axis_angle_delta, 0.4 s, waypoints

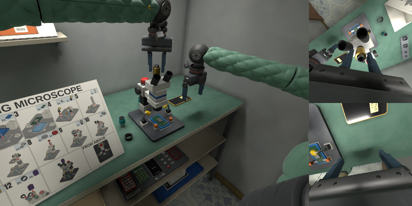R 578 -602 932, 0 0 -100, 0 -100 0, 106. L 619 -404 1098, 2 0 -100, 68 73 2, 40. Base. Camera 134 -60 1296, 70 -48 -52, -57 -82 0

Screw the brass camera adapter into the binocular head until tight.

right position: 0.0 0.0 0.0
left position: -0.1 0.1 0.1; rotation: -0.03 0.00 1.00 15.4; gripper: 1.9
base: 0.0 0.0 0.0
